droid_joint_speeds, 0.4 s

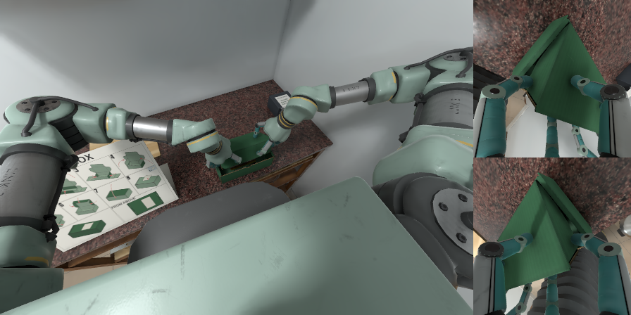R joints 95 66 -119 129 -125 58 34, 401 -250 958, 20 29 -94, -92 -27 -28, 70, tips 0 -43 147, 36 22 147, -38 22 146. L joints 85 8 -106 116 -144 80 80, 395 -93 958, 22 -28 -94, 94 -19 28, 70, tips 0 43 147, 36 -22 146, -38 -22 147. Torso joints 460. Base. Head -20 59. Camera 89 -25 1479, 48 -17 -86, -34 -94 0

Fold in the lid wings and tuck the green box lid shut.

[-0.11, -0.10, -0.09, 0.04, -0.33, 0.07, 0.03, 0.52, 0.000, 0.000, 0.000, 0.003, -0.001, 0.000, 0.000, 0.000, 0.000, -0.02, -0.14, -0.15, -0.09, 0.01, 0.00, -0.17, 0.53, 0.000, 0.000, 0.000, 0.003, 0.000, 0.000, 0.000, 0.000, 0.000, 0.000, 0.000, 0.000, 0.000, 0.00, 0.00]
